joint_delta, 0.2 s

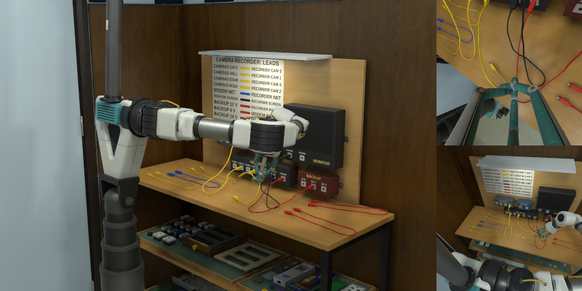R joints 88 77 -91 106 -72 71 -61, 468 -255 100, 4 42 -91, -7 -90 -42, 25, tips 0 14 194, -8 -16 192, 24 0 189. Torso joints 304. Base. Camera -1025 -1635 717, 66 71 -23, 73 -68 -1

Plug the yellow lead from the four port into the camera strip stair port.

R471511490495491472470522t500511494i480500490m503484494 B500500500
